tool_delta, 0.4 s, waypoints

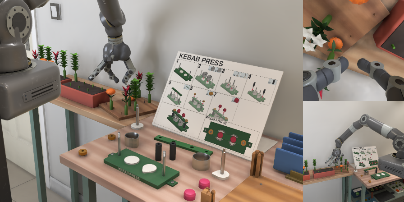R -128 467 1548, 7 97 25, -96 0 27, 14, tips 0 -21 175, 30 122 159, 0 17 178, -30 120 161. Camera 583, 0 34 94, 100 -1 0

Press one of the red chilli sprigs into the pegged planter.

R508492436500499499501t500497500i500502498m500502500r500503497
